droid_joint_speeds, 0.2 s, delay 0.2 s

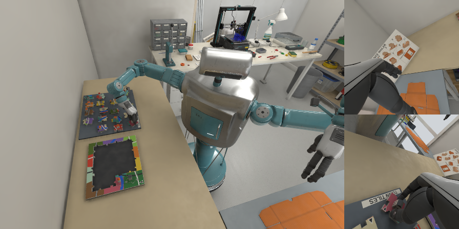R joints -36 81 52 115 119 -77 -70, 378 -377 833, 0 0 -100, 11 99 0, 13, tips 15 27 125, 15 67 126, 6 43 74. L joints 65 106 3 115 111 -96 25, 360 421 1127, 0 0 -100, -100 0 0, 96, tips 15 12 123, 21 -106 124, 4 -106 125. Torso joints 158. Base. Camera 863 223 1578, -62 -40 -68, -58 81 5

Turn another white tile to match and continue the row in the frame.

[0.00, 0.00, 0.00, 0.00, 0.00, 0.00, 0.00, 0.95, -0.001, 0.031, 0.000, 0.006, -0.033, 0.000, 0.000, 0.000, 0.000, 0.00, 0.00, 0.00, 0.00, 0.00, 0.00, 0.00, 0.00, 0.000, 0.000, 0.000, 0.000, 0.000, 0.000, 0.000, 0.000, 0.000, 0.000, 0.000, 0.000, 0.00]
